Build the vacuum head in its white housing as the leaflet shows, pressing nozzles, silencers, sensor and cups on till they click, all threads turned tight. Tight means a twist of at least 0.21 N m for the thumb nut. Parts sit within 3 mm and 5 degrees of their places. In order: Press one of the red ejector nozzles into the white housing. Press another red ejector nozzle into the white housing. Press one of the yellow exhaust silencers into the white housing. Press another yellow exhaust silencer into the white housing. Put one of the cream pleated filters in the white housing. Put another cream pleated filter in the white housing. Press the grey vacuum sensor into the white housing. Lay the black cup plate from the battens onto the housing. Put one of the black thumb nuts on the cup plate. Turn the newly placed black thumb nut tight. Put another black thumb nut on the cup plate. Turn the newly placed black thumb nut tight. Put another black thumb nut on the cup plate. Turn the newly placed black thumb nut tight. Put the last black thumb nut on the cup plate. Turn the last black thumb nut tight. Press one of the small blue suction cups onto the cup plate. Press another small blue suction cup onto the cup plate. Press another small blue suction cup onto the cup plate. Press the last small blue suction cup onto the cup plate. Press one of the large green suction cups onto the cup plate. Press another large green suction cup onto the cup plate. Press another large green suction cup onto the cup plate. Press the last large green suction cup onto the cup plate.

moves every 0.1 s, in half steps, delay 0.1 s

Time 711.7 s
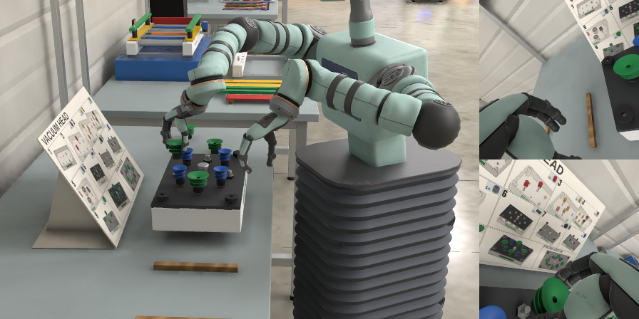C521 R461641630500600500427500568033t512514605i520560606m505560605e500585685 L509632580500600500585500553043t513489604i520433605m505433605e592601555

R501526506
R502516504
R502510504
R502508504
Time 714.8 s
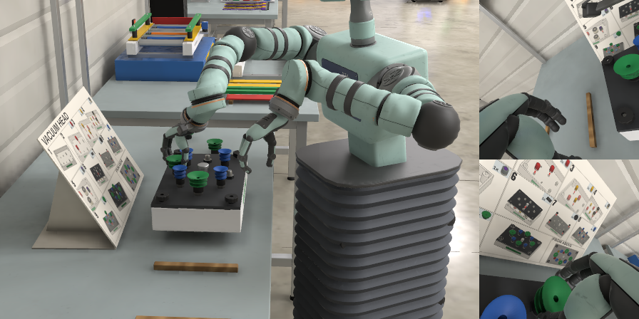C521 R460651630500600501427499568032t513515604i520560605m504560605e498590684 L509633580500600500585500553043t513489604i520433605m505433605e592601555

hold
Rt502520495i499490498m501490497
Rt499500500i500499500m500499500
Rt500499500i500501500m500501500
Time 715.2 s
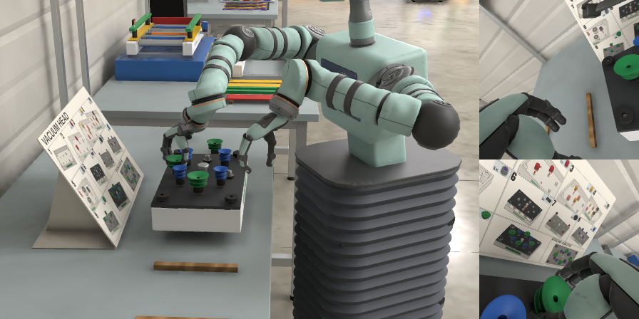C521 R460651630500600501427499568034t513514604i521561605m504561605e499589684 L509632580500600500585500553043t513488604i520433605m505433605e592601555

Rt500499500i500502500m499501500
Rt500499500m500502500
Rt500499500i500502500m500503500
Rt499494500i499509500m500508500
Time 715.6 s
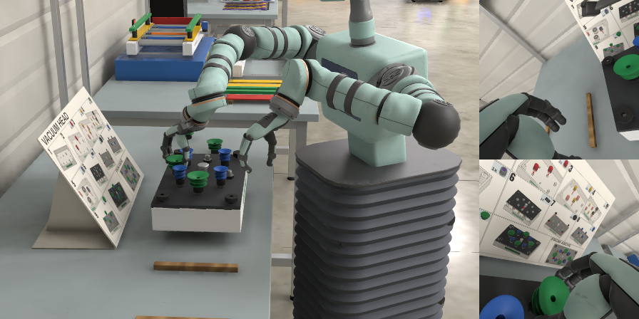C521 R461650630500600501427499568039t513511604i521563605m504563606e499589685 L509632580500600500585500553043t513489604i520433605m505433605e592601555

Rt500489500i499513500m501512500
Rt500491500i499510500
Rt500496500
Rm501502500
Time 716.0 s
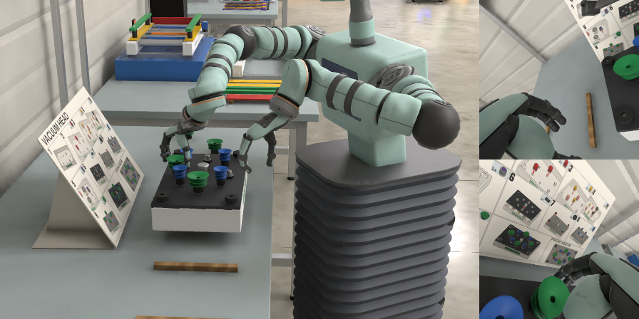C521 R461650630500600500427500568060t513502605i520575606m505575606e498589685 L509632580500600500585500553043t513489604i520433605m505433605e592601555

R502498504t500501500
Rt500501500
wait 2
R502484504
R501470506
R501452508500502500500
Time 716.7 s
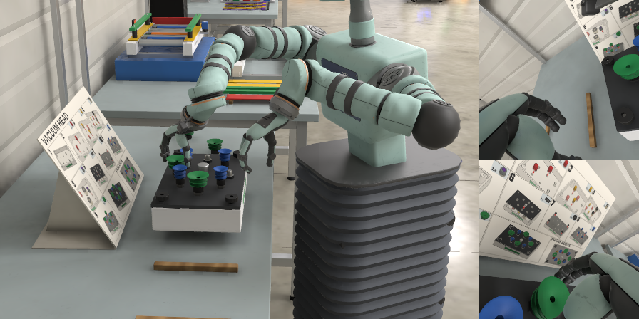C521 R461649630500600500427500568059t513503605i520575606m505575606e499587685 L509632580500600500585500553043t513489604i520433605m505433605e592601555

R502438517500506500500t500497500i500503500m500503500
R501442531500508500500
R501456548500510500500t500498500e478466539
R501474571500514500500
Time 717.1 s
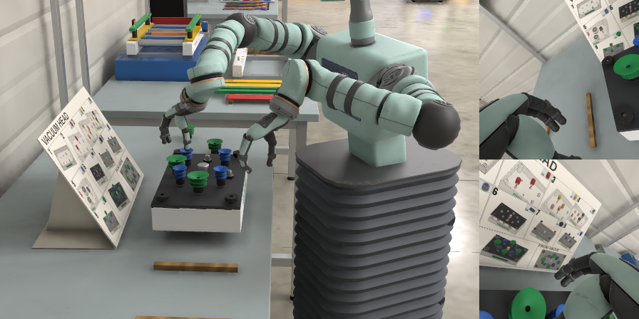C521 R461637635500600500430500571064t513501605i520578606m505577606e496578691 L509632580500600500585500553043t513489604i520433605m505433605e592601555

R500488591500516500500
R501502604501516498500
R503516608501518498500
R501526607501518498500
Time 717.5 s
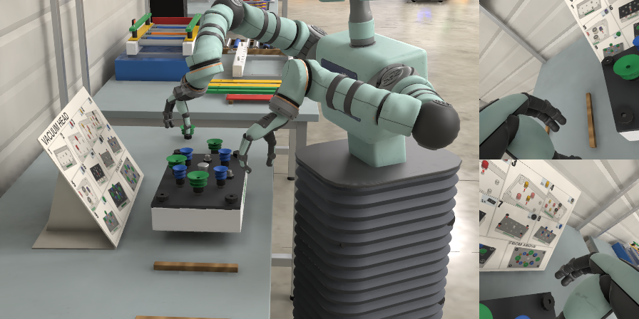C521 R460636654499600500439500579064t513501605i520578606m505577606e487572709 L509632580500600500585500553043t513489604i520433605m505433605e592601555

R501530604501518498500
R501534604501518498500
R501534604501518498500e475518579
R501534604501518498500e479520583
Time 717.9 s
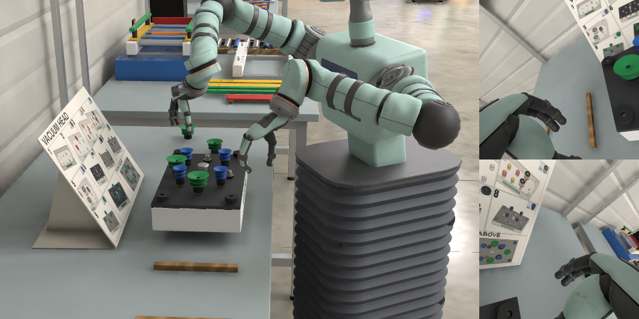C521 R460643677499600499450500586064t513501605i520578606m505578606e481573727 L509632580500600500585500553043t513489604i520433605m505433605e593601555

R501534604501518498500e486518580
R501534604501518498500e492518580
R501534604501518498500e497520583
R502534602501518498500
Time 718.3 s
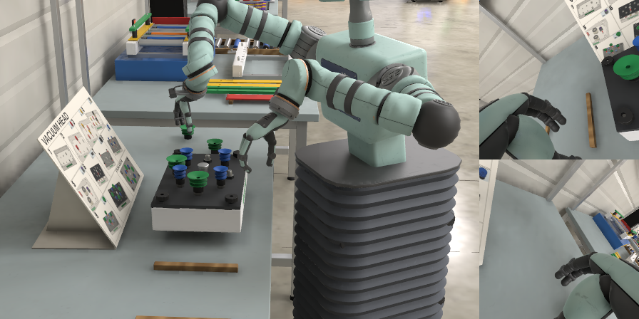C521 R460651699500600499461501592064t513501605i520578606m505578606e479577746 L509632580500600500585500553043t513489604i520433605m505433605e593601555

R502534602502518501500
R502532602502518501500
R502532600500516500500
R502530592501516498500
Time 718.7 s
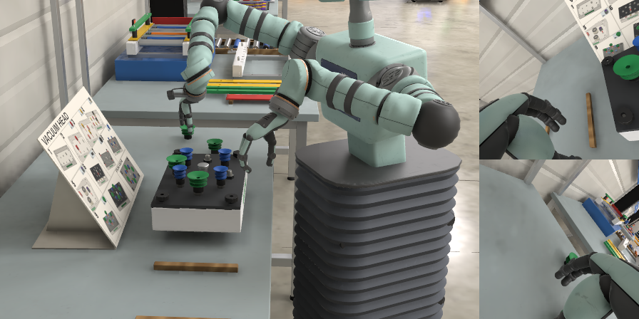C521 R460659721500600499474500597064t513501605i520578606m505578606e482581764 L509632580500600500585500553043t513489604i520433605m505433605e593601555

R501526581501514498500
R500516558502510501500
R503510535502506501500
R503502515
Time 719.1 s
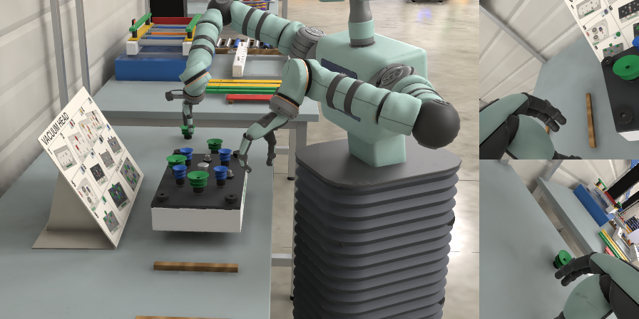C521 R460664737500600500483500599064t513501605i520578606m505578606e486583773 L509632581500600500585500553043t513489604i520433605m505433605e592601555

R502498504
hold
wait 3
R501498498
hold
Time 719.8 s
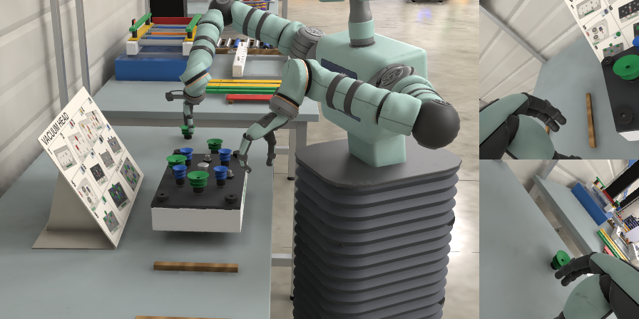C521 R460665738500600500484500599064t513501605i520578606m505578606e486583773 L509632580500600500585500553043t513488604i520433605m505433605e592601555

R501498498
hold
hold
hold
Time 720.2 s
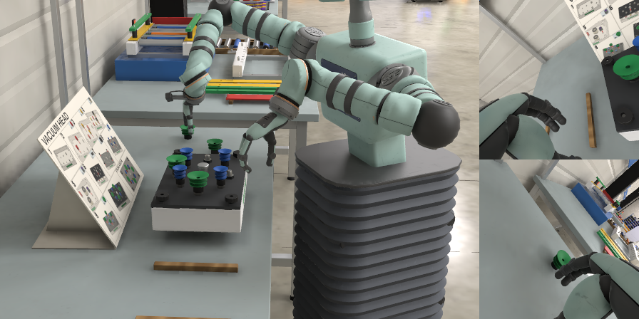C521 R460665737500600500484500599064t513501605i520578606m505578606e486583773 L509632580500600500585500553043t513489604i520433605m505433605e592601555

B496502500
B485507501
B471512501
B463516501
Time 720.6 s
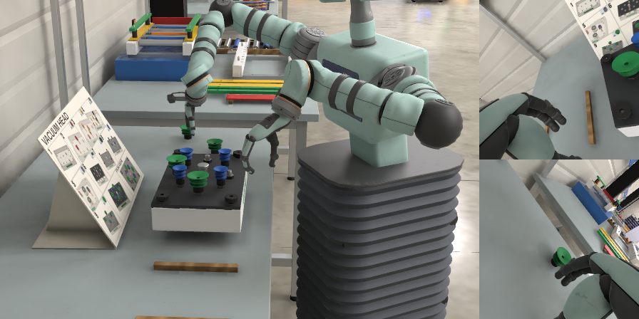C521 R465666737501600500483500599064t513501605i520578606m505578606e493583773 L514633580501600500585499553043t513488604i520433605m505433605e600601555

B463516501
B472512501
B486506501
hold
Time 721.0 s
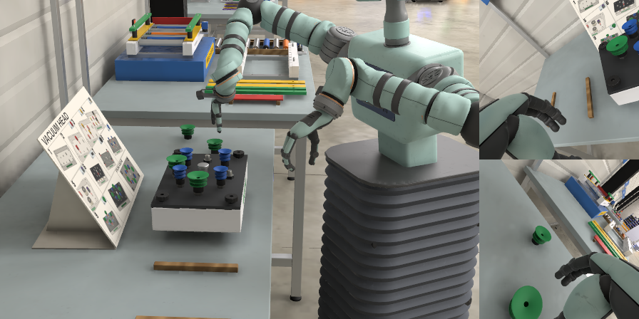C521 R482663736499600500483500599064t513501605i520578606m505578606e505583772 L532632580499600500585501553043t513489604i520433605m505433605e613601555

hold
hold
hold
hold
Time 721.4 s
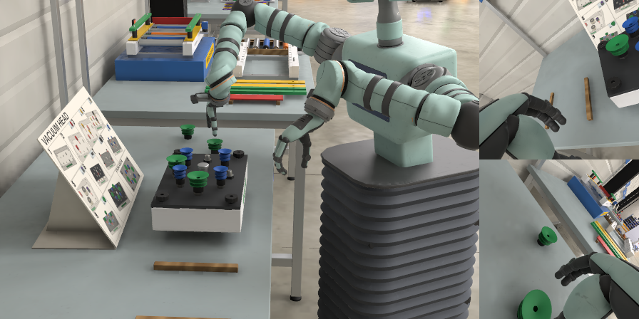C521 R478665736500600500483500599064t513501605i520578606m505578606e505583772 L528633580500600500584500553043t513489604i520433605m505433605e613601555

hold
hold
hold
hold
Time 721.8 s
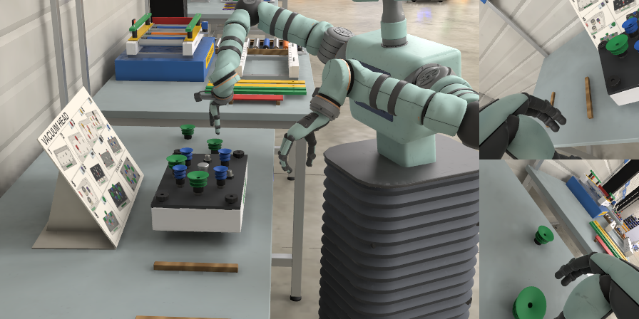C521 R479665736500600500483500599064t513501605i520578606m505578606e505583772 L529632580500600500585500553043t513489604i520433605m505433605e613601555

R503508502
R505522504t500502500i500498500m500498500
R501542506t500508500i500493500m500492500
R496556505t500512500i500489500m500488500
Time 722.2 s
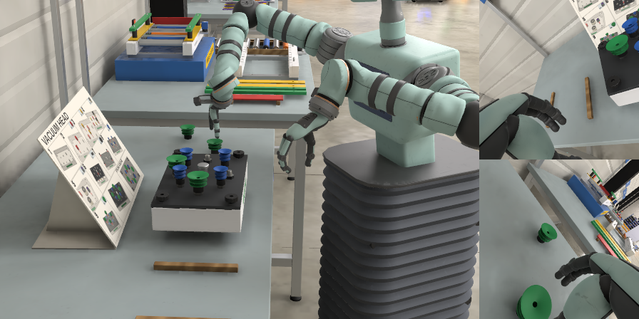C521 R479671737500600500483500599059t513503605i520576606m505575606e504586771 L530632580500600500585500553043t513489604i520433605m505433605e613601555

R496548505t500511500i500489500m500488500
R500530503t500504500i500496500m500495500
R502512501t500497500i500495500m500501500
R504502501t501514498i500493499m500492498
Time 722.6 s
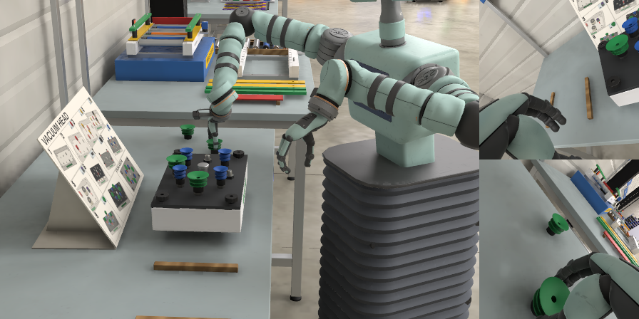C521 R478679737500600500483500599042t513511605i520566606m505566606e502591770 L529632580500600500585500553043t513489604i520433605m505433605e613601555

Rt500501500i500498500m500498500
Rt500501500i500499500m500499500
Rt501514497i499490498m500494498
Rt502527493i499485497m500487496
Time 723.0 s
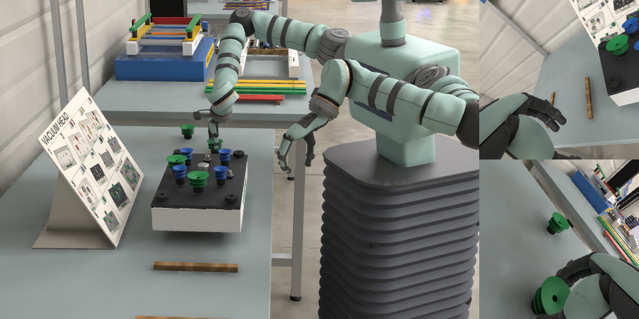C521 R479679737500600500483500599035t513514604i520563605m505563605e502591770 L529632580500600500585500553043t513489604i520433605m505433605e613601555

R501496498t502523494i499487497m500489496
R502490491t501517496i499489498m500491498
R503484480500498500500t501511498i499492499m500494499
R506474459500494500500t500507499i499495499m500496499
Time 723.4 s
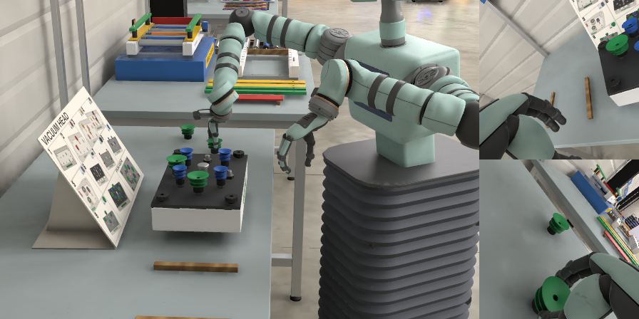C521 R479677735500600500482500598030t513518604i520560605m506560605e501591768 L529632580500600500585500553043t513489604i520433605m505433605e613601555

R510464442500490500500t500504500i499496500m500498500
R512454426500486500500t500502500i500498500m500499500
R512450416500484500500t501501500
R512448413500484500500i500499500m499500500
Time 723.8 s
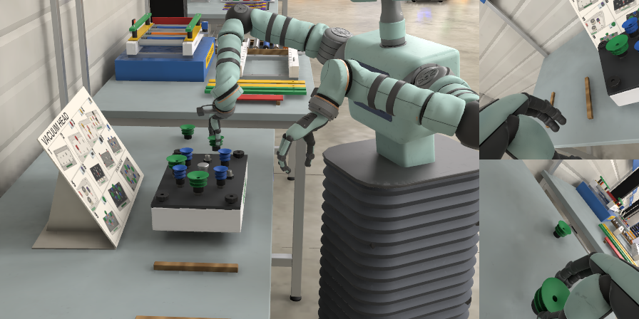C521 R481668719500600500473500596031t513516604i520560606m506560605e498586757 L529632580500600500585500553043t513489604i520433605m505433605e613601555

R512448413498484499500t501501500
R513448414498482499500t500501500m500501500
R513448414500482500500t499500500
R513448414500482500500
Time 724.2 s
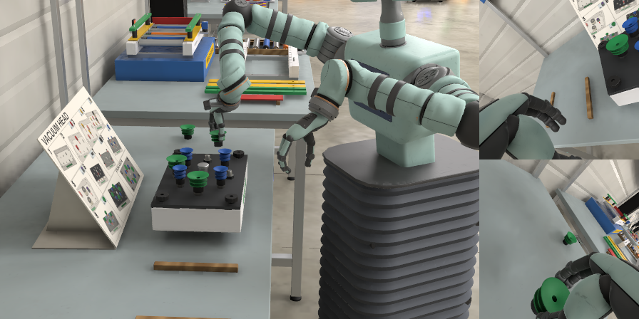C521 R483657699500600500460500592033t513515604i520560606m505561605e498580742 L529632580500600500584500553043t513489604i520433605m505433605e613601555

R512448416500482500500i500499500
R512448416497482500500t501500500
R512448416497482500500
R512448416500482500500i500499499
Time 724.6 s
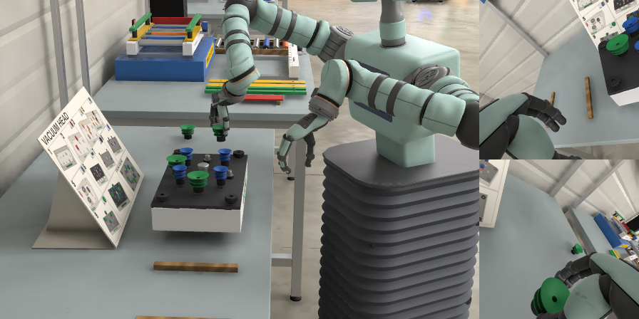C521 R486646680500600500448500585034t513514604i520561606m506561605e501573728 L529632579500600500584500553043t513489604i520433605m505433605e613601555

R513448414500482500500t500501500
R512448416499484502500
R512450416497484500500e527490435
R512450416497482500500
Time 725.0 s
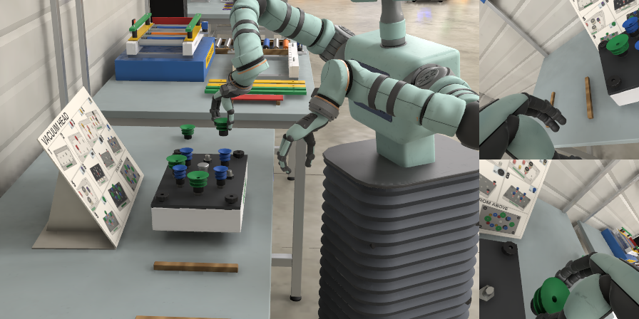C521 R489636661500600501438500578035t513514605i520561605m506561605e507568712 L529632579500600500584500553043t513489604i520433605m505433605e613601555

R510452415499482502500
R510458412499482502500i500499500
R513466411497482500500
R513484421497484500500
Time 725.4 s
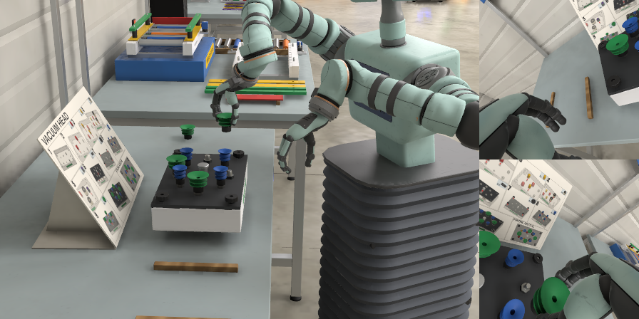C521 R491627640501600501428500569035t513514605i520561605m506562605e517567697 L529632579500600500584500553043t513489604i520433605m505433605e613601555

R510500435499486502500
R505516454499488502500
R502528474499492502500
R501538488497492500500
